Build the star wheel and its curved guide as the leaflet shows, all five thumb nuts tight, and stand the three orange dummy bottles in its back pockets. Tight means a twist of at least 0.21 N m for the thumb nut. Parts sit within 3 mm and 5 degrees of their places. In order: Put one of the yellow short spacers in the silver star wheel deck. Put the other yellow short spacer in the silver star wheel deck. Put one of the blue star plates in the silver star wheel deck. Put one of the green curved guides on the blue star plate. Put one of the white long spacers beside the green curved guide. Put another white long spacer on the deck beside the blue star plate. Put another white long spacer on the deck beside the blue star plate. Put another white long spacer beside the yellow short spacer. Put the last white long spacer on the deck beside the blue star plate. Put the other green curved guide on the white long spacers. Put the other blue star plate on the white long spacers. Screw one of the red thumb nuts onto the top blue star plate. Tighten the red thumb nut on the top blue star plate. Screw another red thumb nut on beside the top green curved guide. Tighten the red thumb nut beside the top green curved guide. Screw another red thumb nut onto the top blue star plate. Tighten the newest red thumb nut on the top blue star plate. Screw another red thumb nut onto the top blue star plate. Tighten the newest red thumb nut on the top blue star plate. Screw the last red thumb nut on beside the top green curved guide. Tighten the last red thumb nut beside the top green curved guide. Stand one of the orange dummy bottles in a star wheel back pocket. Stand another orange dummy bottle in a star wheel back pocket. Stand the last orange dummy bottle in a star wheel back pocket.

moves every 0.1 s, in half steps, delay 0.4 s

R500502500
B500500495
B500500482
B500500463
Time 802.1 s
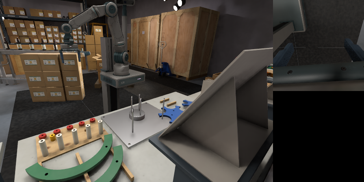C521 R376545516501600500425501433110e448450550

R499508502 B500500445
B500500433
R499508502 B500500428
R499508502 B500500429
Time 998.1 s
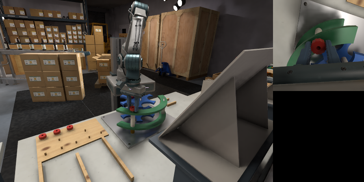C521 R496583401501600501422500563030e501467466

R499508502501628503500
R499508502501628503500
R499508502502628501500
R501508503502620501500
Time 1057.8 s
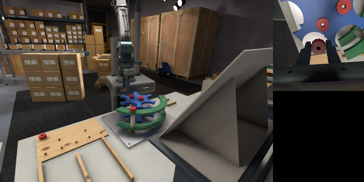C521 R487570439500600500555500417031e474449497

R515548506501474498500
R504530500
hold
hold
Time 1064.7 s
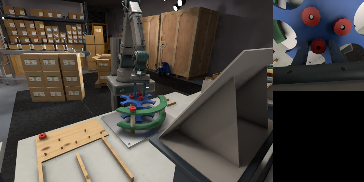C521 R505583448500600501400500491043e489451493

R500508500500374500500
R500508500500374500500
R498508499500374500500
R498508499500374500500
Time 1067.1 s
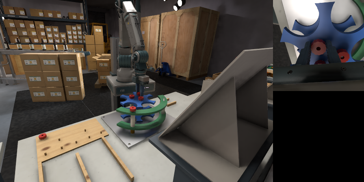C521 R505583448500600501551501414031e480451489

R499508502500628500500
R499508502500628500500
R499508502500628500500
R501508503500628500500
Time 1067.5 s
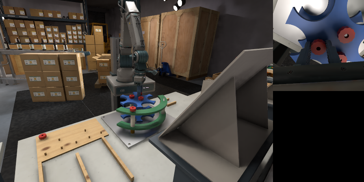C521 R505583448500600501464501407031e484451491

R501508503500628500500
R501508503500628500500
R501508503502628501500
R501508503502628501500
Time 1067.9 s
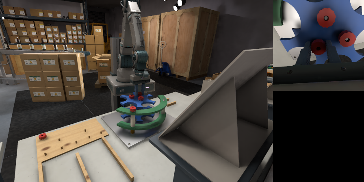C521 R505583448500600501405501470031e488451492

R501508503500628500500
R503508503500628500500
R503508503500628500500
R503508503501628498500
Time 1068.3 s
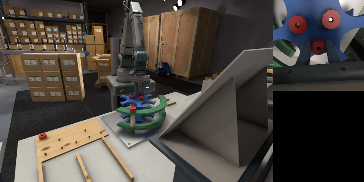C521 R505583448500600501417500556031e492451493

R504508502501628498500
R504508502500620500500
R504508502502578501500
R504508502501532498500
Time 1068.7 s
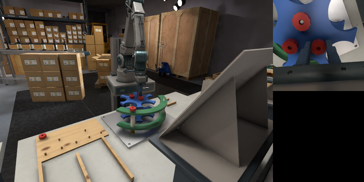C521 R505583448500600501492499600031e496451495

hold
hold
R500502500500500500500
hold
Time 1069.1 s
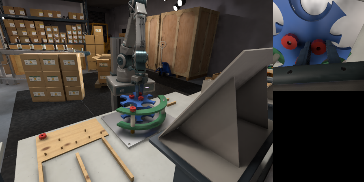C521 R505583448500600501564500577031e500452496

hold
hold
R502506501500496500515
R504508502500486500512
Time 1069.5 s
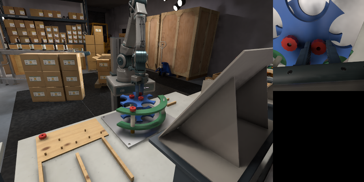C521 R505583448500600501567500574031e500452496

R504508502500446500500
R500508500500402500500
R498508499500378500500
R498508499500372500500
R500508500500372500500
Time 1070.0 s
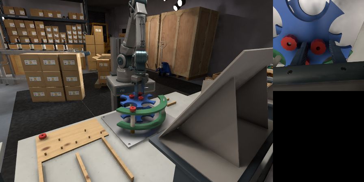C521 R505583448500600500564500577043e500452496

R500508500502372501500
R500508500502374501500
R500508500500374500500
R500508500500374500500
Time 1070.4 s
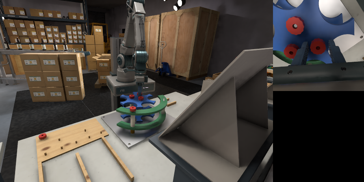C521 R505583448500600500493500600043e496451495

R499508502500372500500
R500508500500372500500
R500508500500372500500
R500508500500374500500
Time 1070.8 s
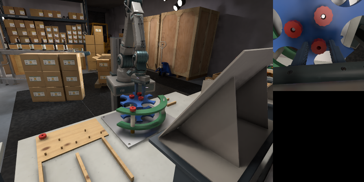C521 R505583448500600501418499558043e492451493

R500508500500374500500
R498508499500372500500
R498508499500372500500
R500508500500372500500
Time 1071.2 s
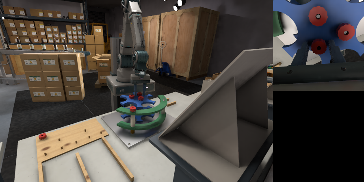C521 R505583448500600501404500472043e489451492

R500508500500374500500
R500508500499374502500
R500508500500374500500
R500508500500372500500
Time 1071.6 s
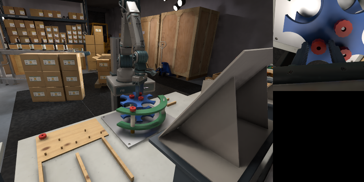C521 R505583448500600501461501408043e485451491

R498508499500372500500
R499508502500372500500
R500508500500382500460
R500508500500422500460
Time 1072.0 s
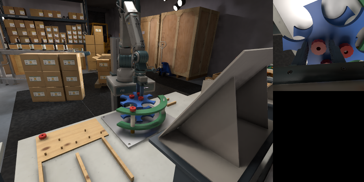C521 R505583448500600501547501412043e481451489

R500508500500472500460
R500508500500540500490
R500508500500596500490
R500508500500624500490
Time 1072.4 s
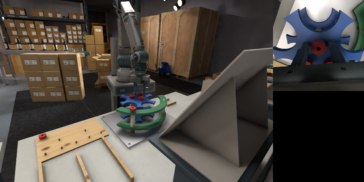C521 R505583448500600501598500480043e476452488

R500508500500628500500
R500508500500628500500
R500508500500628500500
R500508500500628500500
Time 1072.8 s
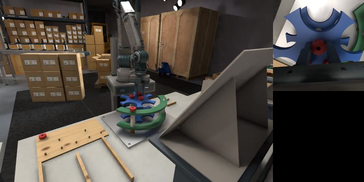C521 R505583448500600501593500464030e477452488

R500508500500628500500
R499508502500628500500
R499508502500628500500
R499508502500628500500
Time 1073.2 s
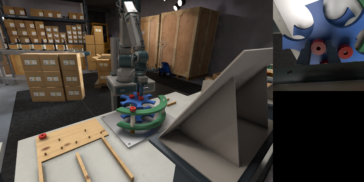C521 R505583448500600501530501405030e482451490

R501508503500628500500
R501508503500628500500
R501508503500628500500
R501508503500628500500
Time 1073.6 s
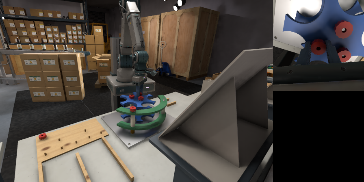C521 R505583448500600501444501417030e486451491

R501508503500628500500
R501508503500628500500
R501508503500628500500
R501508503500628500500
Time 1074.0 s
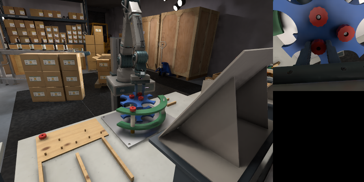C521 R505583448500600501400500492030e490451492

R501508503500628500500
R503508503500628500500
R503508503500628500500
R503508503501628498500
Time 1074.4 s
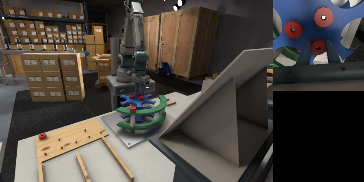C521 R505583448500600501431499573030e494451494

R504508502501620498500
R504508502500578500500
R502508501500532500500
hold
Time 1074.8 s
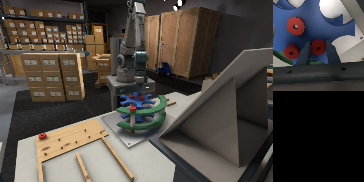C521 R505583448500600501514499599030e498452495

hold
R502508501500496500515
R502508501500488500513
R502508501500446500500
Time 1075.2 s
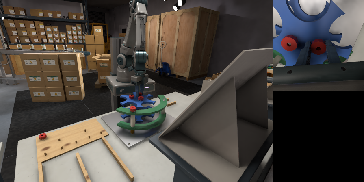C521 R505583448500600501566500575030e501452496

R500508500500402500500
R500508500500378500500
R500508500500374500500
R500508500500372500500
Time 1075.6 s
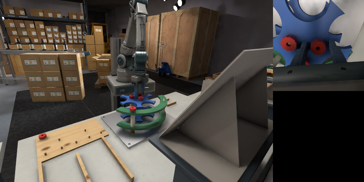C521 R505583448500600501564500577045e501452496

R500506500500372500500
R500506500500372500500
R500508500500374500500
R498508499500374500500
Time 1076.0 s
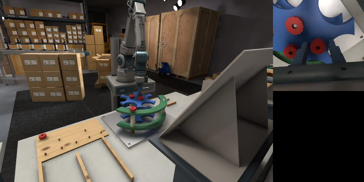C521 R505584448500600501494499600043e497451495

R498508499502372501500
R500508500500372500500
R500508500500372500500
R500508500500374500500
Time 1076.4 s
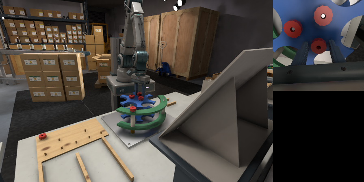C521 R505583448500600501418500558043e493451494

R500508500500374500500
R500508500500374500500
R499508502500372500500
R499508502500372500500
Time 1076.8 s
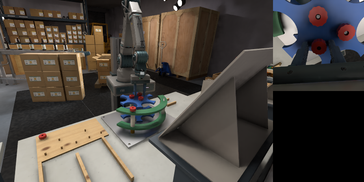C521 R505583448500600501404500472043e489451492

R500508500500372500500
R499508497500374500500
R498508499500374500500e472502488
R500508500500374500500e472504488
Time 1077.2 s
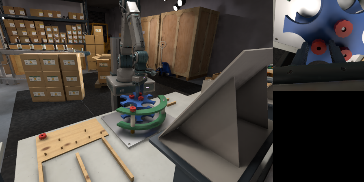C521 R505583448500600501461501408043e485451491

R500508500500372500500e472504490
R500508500500372500500
R500508500500380500460
R500508500500420500460
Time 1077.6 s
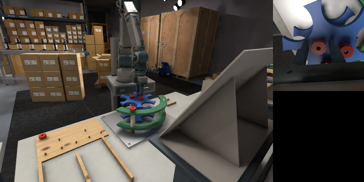C521 R505583448500600501547501412043e481452489

R500510500500474500461
R500510500500542500500
R500510500498596499500
R500510500498624499500
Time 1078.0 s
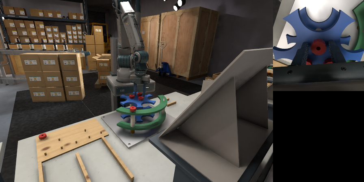C521 R505583448500600501598500480039e475452487

R500508500500630500500
R500508500500630500500
R500508500500630500500
R500508500500628500500
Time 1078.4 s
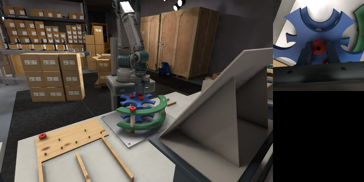C521 R505583448500600501593500464029e476452487

R500508500500628500500
R499508502500628500500
R499508502500628500500
R499508502500628500500
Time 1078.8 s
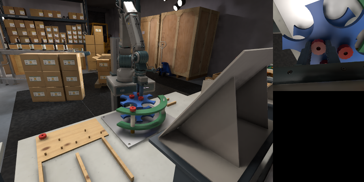C521 R505583448500600501530501405029e481452489

R499508502500628500500
R501508503500628500500
R501508503500628500500
R501508503500628500500
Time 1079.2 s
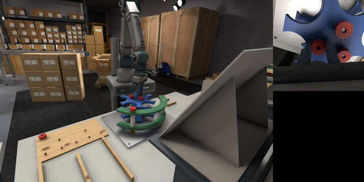C521 R505583448500600501444501417029e485451491

R501508503500630500500
R501508503500630500500
R501508503500628500500
R501508503500628500500
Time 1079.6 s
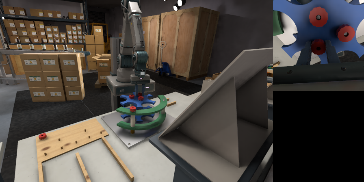C521 R505584448500600501400500492029e489451492

R503508503500628500500
R503508503500628500500
R503508503502628501500
R503508503502628501500
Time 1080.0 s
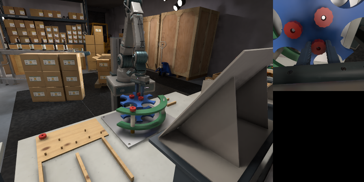C521 R505584448500600501432500573029e493451493

R504508502500620500500
R504508502500578500500
hold
hold
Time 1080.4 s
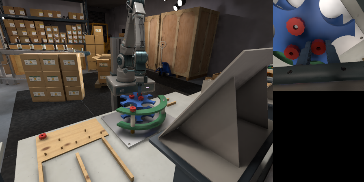C521 R505584448500600501515499599029e497452495

R504508502501500498500
hold
hold
hold
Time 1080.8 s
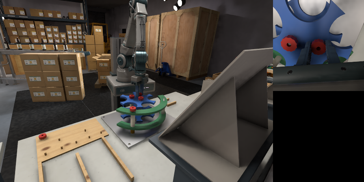C521 R505584448500600501566500575029e501452496

R500502500500500500500
hold
hold
hold
R502506501500496500515
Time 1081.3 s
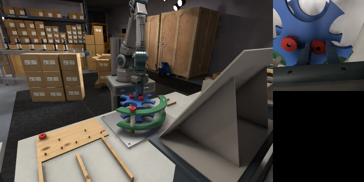C521 R505584448500600501567500575029e501452496

R504508502500486500514
R504508502500446500500
R500510500500402500500
R498508499500378500500
R497508501500372500500
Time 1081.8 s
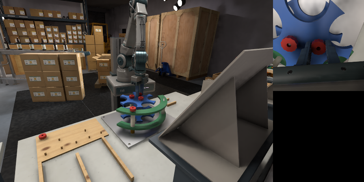C521 R505584448500600501566500575033e501452496

R500508500500372500500
R500508500502372501500
R500508500500374500500
R500508500500374500500
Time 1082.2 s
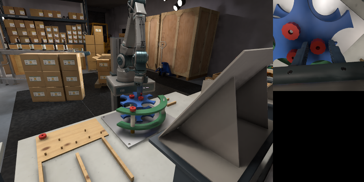C521 R505584448500600500516500599043e498452495

R499508502500374500500
R500508500500372500500
R500508500500372500500
R498508499500372500500
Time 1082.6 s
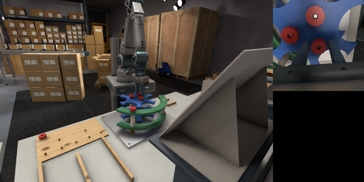C521 R505584448500600501433499574043e493451493

R498508499500374500500
R500508500500374500500
R500508500500372500500
R500508500500372500500
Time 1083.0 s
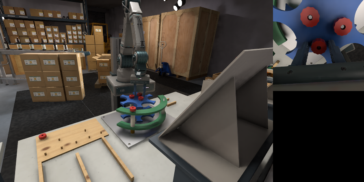C521 R505584448500600501400500494043e490451492

R500508500500374500500
R500508500499374502500
R500508500499372502500
R500508500500372500500
